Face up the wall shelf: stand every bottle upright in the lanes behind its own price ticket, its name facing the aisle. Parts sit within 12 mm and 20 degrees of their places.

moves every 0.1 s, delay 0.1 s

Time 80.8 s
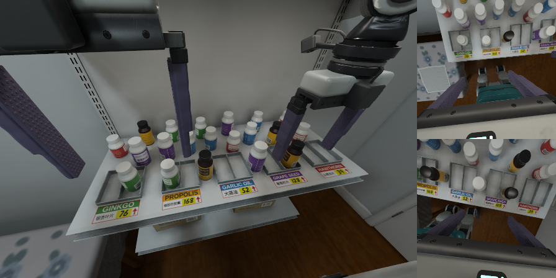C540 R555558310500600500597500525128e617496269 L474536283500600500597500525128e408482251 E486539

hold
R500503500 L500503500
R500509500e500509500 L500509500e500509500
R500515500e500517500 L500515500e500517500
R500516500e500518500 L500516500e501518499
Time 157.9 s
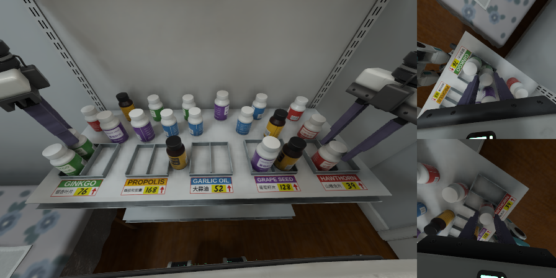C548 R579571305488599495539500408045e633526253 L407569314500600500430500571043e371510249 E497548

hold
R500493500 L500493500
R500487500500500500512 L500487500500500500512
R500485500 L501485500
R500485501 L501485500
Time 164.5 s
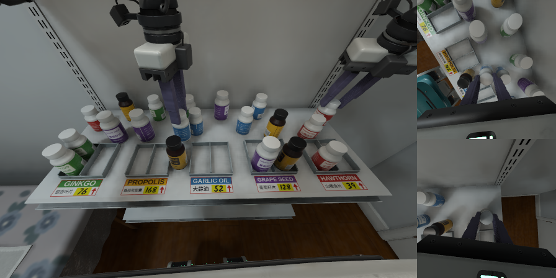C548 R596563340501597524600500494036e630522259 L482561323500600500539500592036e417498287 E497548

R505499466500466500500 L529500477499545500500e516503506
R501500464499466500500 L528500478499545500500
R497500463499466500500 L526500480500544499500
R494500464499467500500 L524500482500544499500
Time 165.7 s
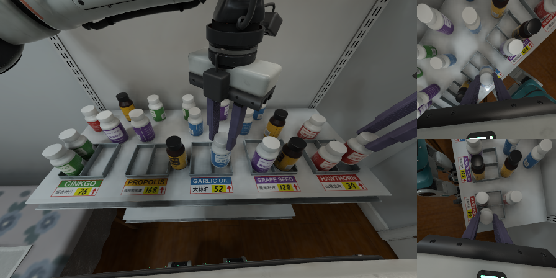C548 R594564306476597505524500597036e637532241 L507562304500600500574500433036e434506295 E497548

R499511500 L500510499500505500500
R500514500500499500500 L500514500
R501513500 L500513500
R500510500501500500510 L500510500500500500510
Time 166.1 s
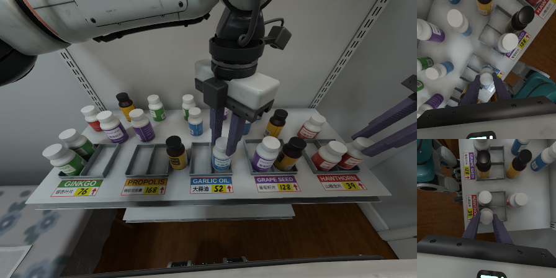C548 R594569305476597504518501598036e637534239 L508567304500600500566500425036e434510296 E497548

R500505500500500499509 L500505500500500500507
L500502500
R500501500500501500500
R500501500 L500500500
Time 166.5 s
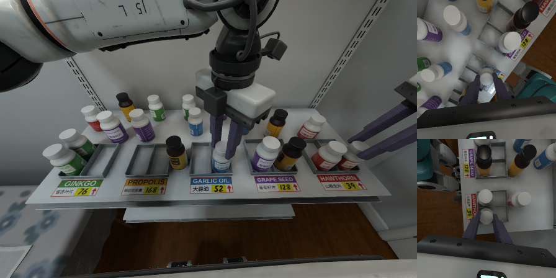C548 R594571306477597504518500598045e637534239 L508569304500600500566500425047e434511296 E497548

hold
hold
hold
R500493500 L500494500
R500487500500499500512 L500487500500500500511
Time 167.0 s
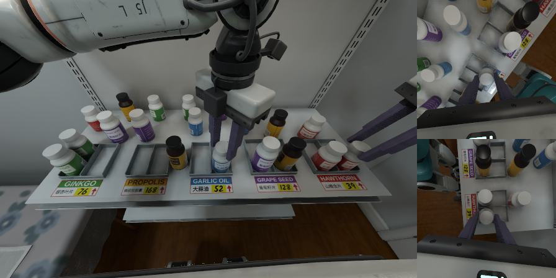C548 R594571305476597504519500598045e637534239 L508569303500600500566500425043e434510296 E497548

R500484500 L499484500
R499485501 L498485500
R497485506500498499500 L493486501500499500500
R494485513500495498500 L486487501500497500500e487492495
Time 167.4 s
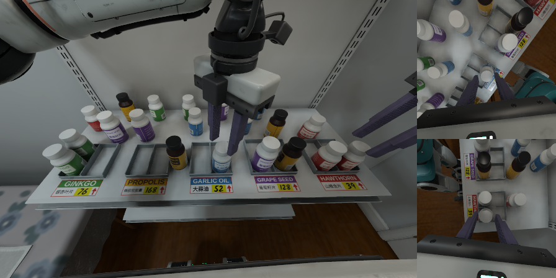C548 R593564306476597504517500598057e636531243 L507562304500600500566500425054e433507295 E497548

R489487524499491497500e491479530 L473492502500496500500e474494494
R484489534499487496500e486473539 L463497504500494500500
R482493540500484495500e481474543 L456500505500493500500
R482500540501484495500e479481541 L455501504500493500500
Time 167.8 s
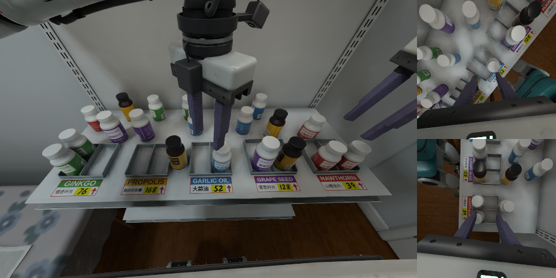C548 R589559316480598500505501600057e632524254 L497559305500600500571500429054e424506293 E497548

R485509534501486496500e482488531 L463502503499494500500
R489515525501489496500 L473502502499495500500
R494513515501493497500 L483502502500497501500
R497507508 L491501501
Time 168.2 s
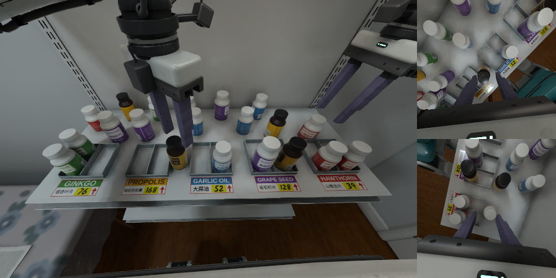C548 R582562331488599496482501598057e624517270 L480560306501600500578499437054e407509288 E497548

R499503503 L497500500500499501500
R500501501501500500500
hold
hold
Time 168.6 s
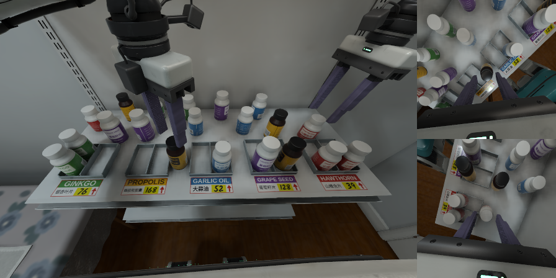C548 R581563332489599497480500598057e623517271 L478560306500600500578500438054e407509288 E497548

R500508500 L500508500
R500516500 L500516500
R500518500 L500516500
R500513500 L501512500
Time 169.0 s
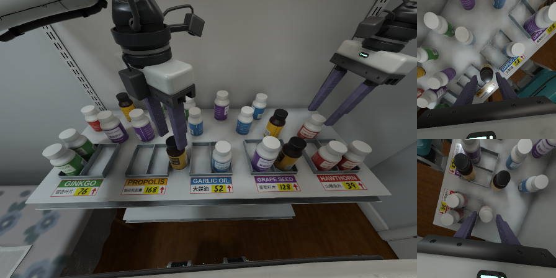C548 R581568332488599497480500598057e624520270 L478564306500600500578500438054e406511289 E497548

R500507499 L500507500
hold
L500500500
R500500500500500501460 L500500500500501500460
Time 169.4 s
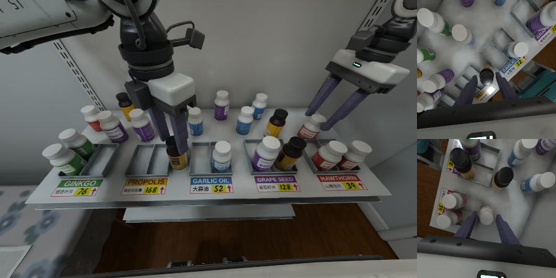C548 R581571332488599497480500598057e625520270 L478567306500600500578500438054e406512289 E497548

R500500500500500501460 L500500500500501500460
R500500500500500500460 L500500500500500500460
R500500500500500500460
R500500500500500500490 L500500500500500500460
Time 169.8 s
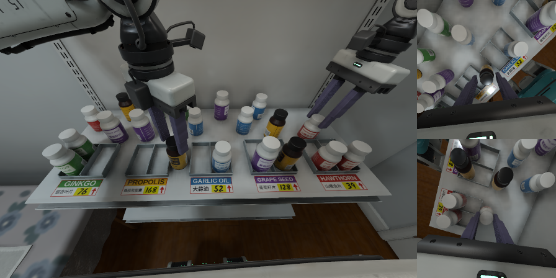C548 R581571332488599497480500598038e625520270 L478567306500600500578500437040e406512289 E497548

R500500500500500500490 L500500500500500500490
R500499500500500500490 L500499500500500500490
R500493500 L500493500500500500490
R500486500 L500487500500500500490
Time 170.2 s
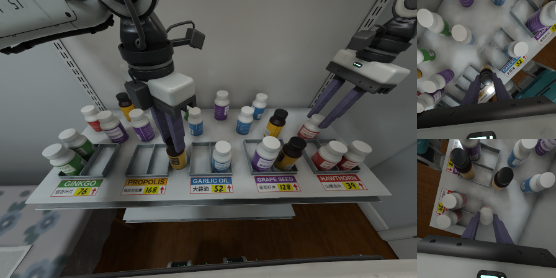C548 R581569332488599497481500598038e625520270 L478565306500600500578500437034e406512289 E497548

R500483500 L500483500
R500483501 L500483500
R500489500 L500489500
hold
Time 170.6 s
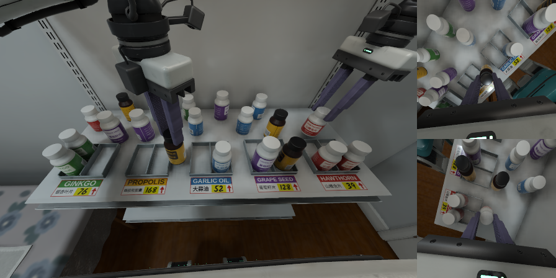C548 R581563332488599497480500598038e624518271 L478559306500600500578500437034e407509288 E497548

hold
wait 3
R501500499500499500500 L499500499500499500500
R502500498500496500500 L496500499500497499500
R505499494500490500500 L488499498500494499500
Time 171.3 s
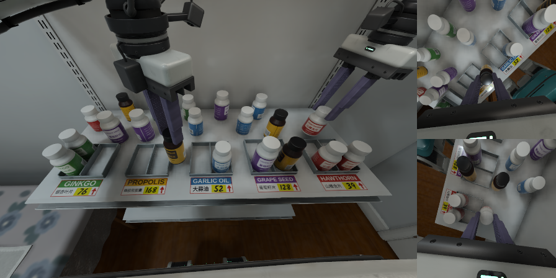C548 R582563332488599497479500598038e624518270 L478559306500600500579500438034e407509288 E497548

R509499490500484500500 L479499497500491500500
R513500485500477500500e507501489 L469500495500486500500e474499483
R517500481500472500500 L463500493499482500500
R517499480500470500500 L462499493499480500500
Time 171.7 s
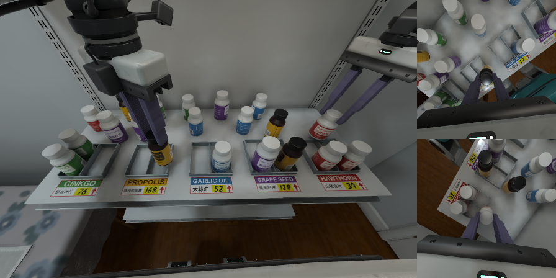C548 R587563326489599494447500585038e627519266 L465559304501600500590499456034e395510281 E497548

R516500481500470500500 L465500494500480501500
R513501486500474500500 L472501496500484501500
R509502490500480500500 L480502497499488501500
R505504494499488499500 L489503498499493501500
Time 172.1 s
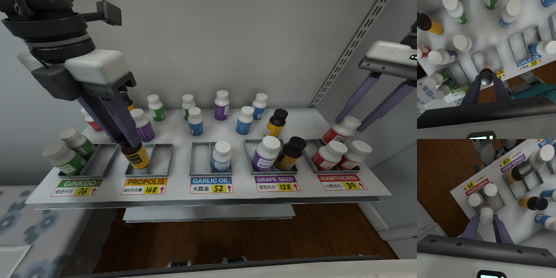C548 R593563319492599490419499559038e629522262 L452559302500600500598500480034e386512274 E497548

R502506498499495499500 L495506499500497500500
R501510499500498500500 L498511500
R500514500 L500514500
R500513500 L500512500
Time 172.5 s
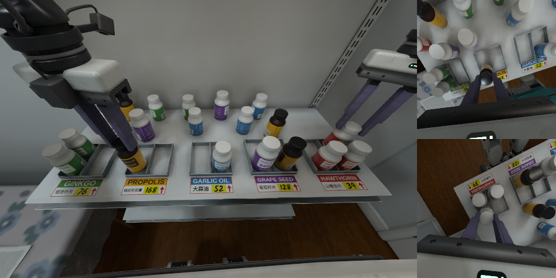C548 R594568318493599490416500554038e630524261 L451564302500600500598500483034e384514273 E497548

R500511500500500500510 L500510500500500500510
R500506500500500500507 L500506500500500500508
Le500497499
hold
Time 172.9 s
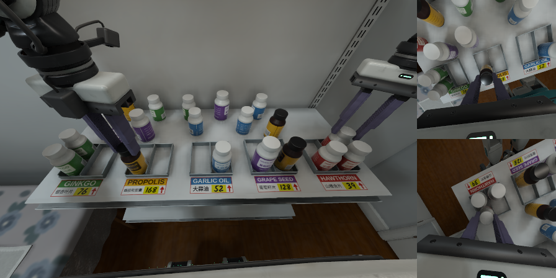C548 R594571319493599489416500554048e630525261 L451567302500600500598500483044e383515273 E497548

hold
hold
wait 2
R500493500 L500493500
R500485500 L500487500500500500514
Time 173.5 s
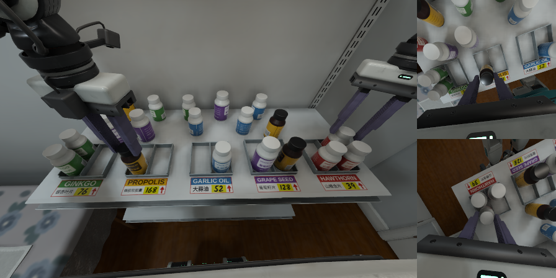C548 R594571318493599489416500554045e630524261 L451566302500600500598500483042e383514272 E497548

R500474500 L501485500
R500468500e495486505 L501486501
R500478500 L504489505
R500492500 L509493509
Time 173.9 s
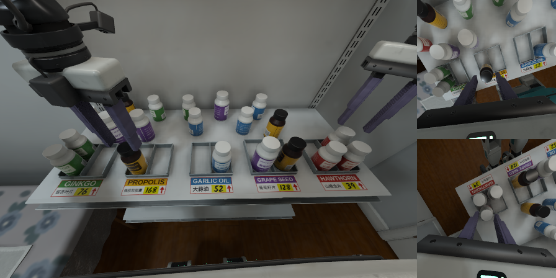C548 R594561318493599490416500554045e629521262 L451561302500600500598500483056e384512273 E497548

L518497517
L525500525500499500500
L533501532
L539500538e542493526
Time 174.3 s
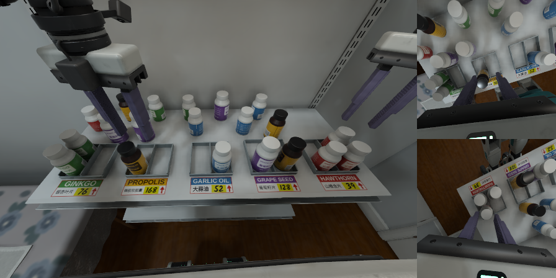C548 R594559318493599490416500554045e628520263 L460559311500600499599500483056e396510282 E497548

L542500541501499500500e546493524
L542500541e549496522
L538501537
L532502532
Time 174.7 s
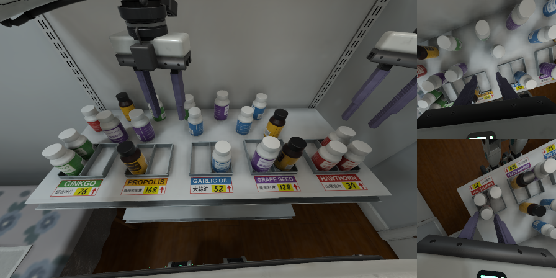C548 R594558318493599490416500554045e628520263 L478559328500600499599500484056e418508292 E497548

L524505524
L517508517
L510507511501499499500
L505504506
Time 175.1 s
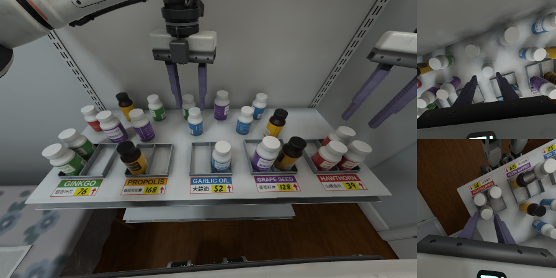C548 R594558318493599490416500554045e628520263 L488561338500600499599500484056e429510295 E497548

hold
hold
hold
L500507500
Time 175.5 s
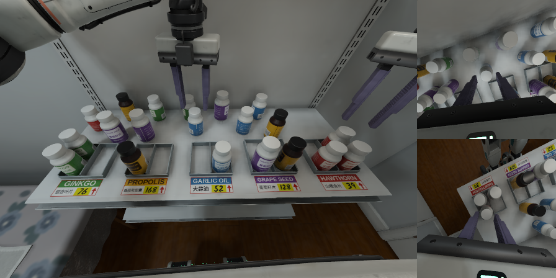C548 R594558318493599489416500554045e628520263 L489562339500600500599500485056e429510296 E497548

L500515500
L499516500
L500512500
L500507500
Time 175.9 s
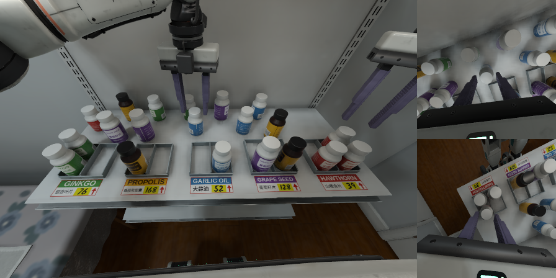C548 R594558318493599489416500554045e628520263 L489567339501600500599499485056e428512296 E497548

hold
hold
L500500500500500501460
L500500500500500501460
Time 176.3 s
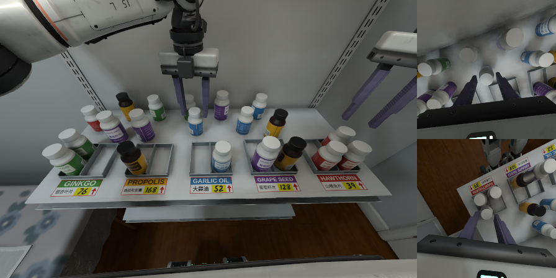C548 R594558318493599489416500554045e628520263 L489568339501600500599499485056e427513296 E497548

L500499500500500500460
hold
L500500500500500500460
L500500500500500500490
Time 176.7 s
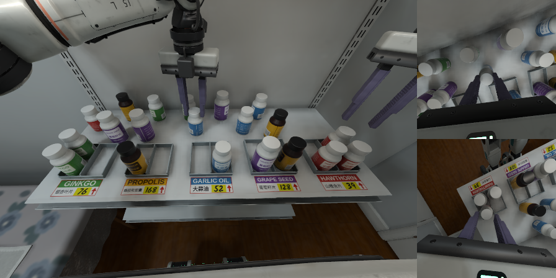C548 R594558318493599489416500554045e628520263 L488568339500600500599500485037e428513296 E497548

L500499500500500500490
L500494500500500500490
L500487500500500500490
L501483500
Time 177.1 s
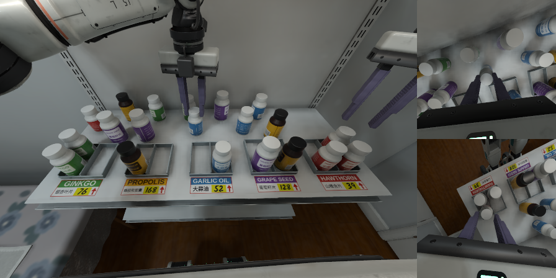C548 R594558318493599489416500554045e628520263 L488567339500600500599500485035e428512296 E497548

L501483500
L500489500
hold
hold
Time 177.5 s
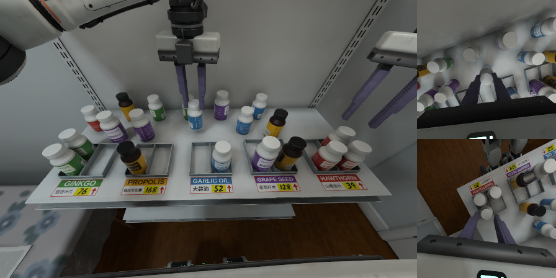C548 R594558318493599489416500554045e628520263 L489561339500600500599500485035e429509295 E497548

L500500500
hold
L500500499500497500500
L500500499500492500500
L500500497500481500500
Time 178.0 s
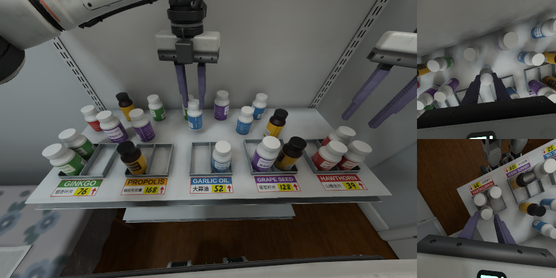C548 R594558318493599489416500554045e628520263 L489561338500600500600500491035e429509295 E497548

L501500494500470500500
L501499491500462500500e495492496
L501499487500458500500e493490495
L502500482500456500500e491490494
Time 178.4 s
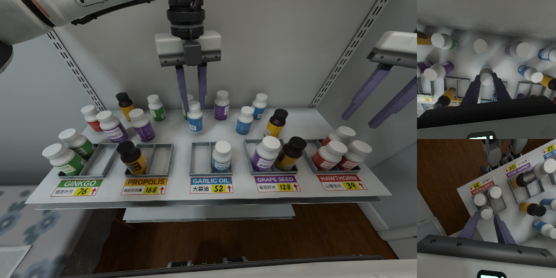C548 R594558318493599489416500554045e628520263 L489561335500600500590500543035e427506294 E497548

L502500477500456500500
L503499474500456500500
L503499471500456500500
L503500470500456499500
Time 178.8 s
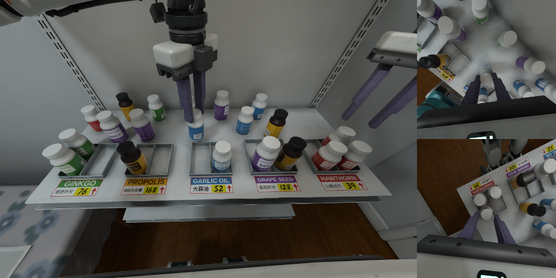C548 R594558318493599489416500554045e628520263 L490561323500600501544500590035e423502291 E497548

L504500471499456499500
L504500473499455500500e498483490
L504500475499455500500e500481488
L504499479500456500500
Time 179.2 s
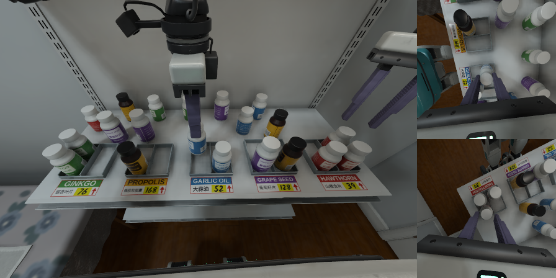C548 R594558318493599489416500554045e628520263 L492561311500600500478500598035e421495286 E497548

L503499483500456500500
L503500486500456500500
L503500488500456500500
L502501491500460500500
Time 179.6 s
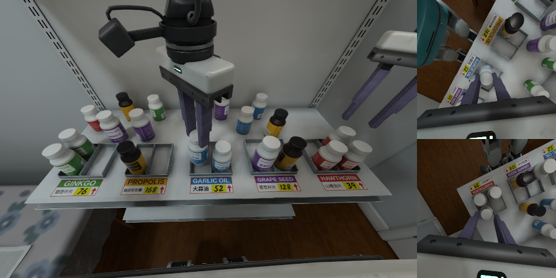C548 R594558318493599489416500554045e628520263 L493561305500600500422500563035e422488282 E497548

L501502495500465500500e504487491
L501504498500476500500e503491494
L501505499500488500500e502497498
L500510499500495500500e500501501
